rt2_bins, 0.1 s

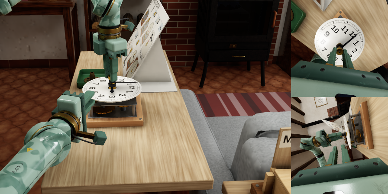R 446 -1 909, 33 94 1, -1 1 -100, 14. L 498 151 908, 1 1 -100, 55 -83 0, 20. Base. Camera 533 -769 1304, 7 89 -46, 100 -7 1

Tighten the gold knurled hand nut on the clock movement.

0 128 128 128 128 128 128 223 128 128 128 129 129 88 255 128 128 128
